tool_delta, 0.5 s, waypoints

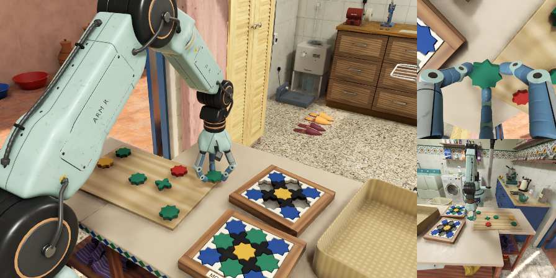R 16 568 831, -1 100 0, -91 -1 41, 45, tips 0 -31 146, 26 15 146, -26 15 146. Base. Camera 641, 0 48 88, 100 0 0

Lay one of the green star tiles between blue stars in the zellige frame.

R450399501500500495485t500503499i497498499m504497499 B500500500
